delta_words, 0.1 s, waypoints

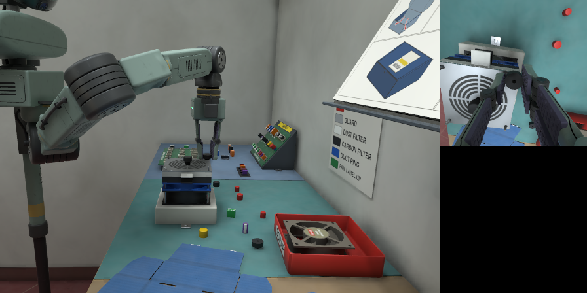R -29 210 913, 0 100 0, 98 0 22, 23. Base. Camera 366, 1 21 98, 100 -3 0

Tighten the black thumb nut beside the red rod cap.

R right 1 away 1 cw 27 close 8 B500500500
